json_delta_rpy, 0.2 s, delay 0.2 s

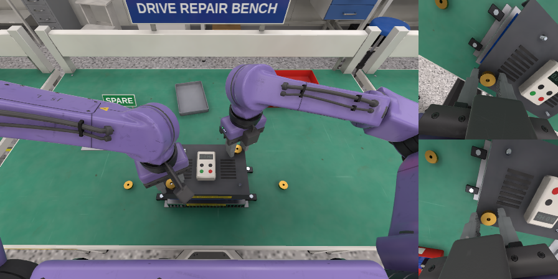R 395 -77 133, -1 0 -100, -43 90 0, 34. L 295 93 132, 0 0 -100, 43 -90 0, 34. Base. Head 0 56. Camera 122 0 572, 57 0 -82, 0 -100 0

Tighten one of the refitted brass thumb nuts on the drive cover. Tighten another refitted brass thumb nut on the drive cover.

{"right": {"position": {"x": 0.4, "y": -0.1, "z": -0.2}, "rotation": {"roll": -0.2, "pitch": 0.2, "yaw": -20.8}, "grip": 0.17}, "left": {"rotation": {"roll": 0.0, "pitch": 0.0, "yaw": -20.6}, "grip": 0.20}}
